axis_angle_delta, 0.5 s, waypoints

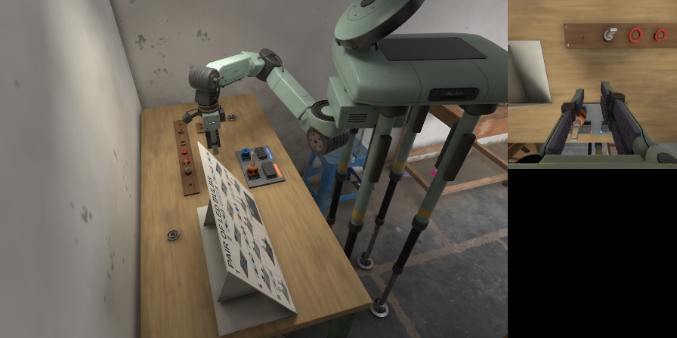R 618 48 1017, -1 0 -100, 26 -96 0, 28. Base. Camera 456 909 1657, 3 -76 -65, -100 -1 -3

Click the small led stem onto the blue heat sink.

position: 11.2 -0.8 -3.0; rotation: 0.16 -0.33 -0.93 1.1
